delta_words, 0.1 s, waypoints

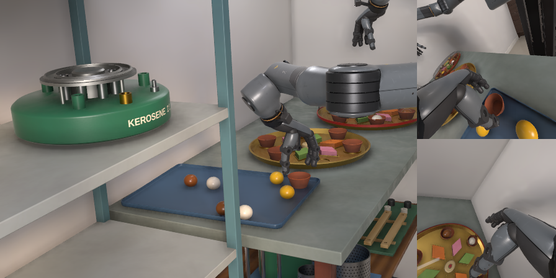R 518 320 2094, 0 100 -2, -19 2 98, 96, tips 17 -13 122, 29 106 123, 6 107 125, -18 107 121. L 192 505 1430, -1 100 0, -82 0 -58, 67, tips 16 -5 124, 27 -88 125, 6 -89 125, -13 -40 66. Base. Camera 568, -2 29 96, 100 7 0

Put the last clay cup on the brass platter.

R up 1 L down 20 ccw 1 open 1t500501500i500500500m500500500r500500500 B500500500
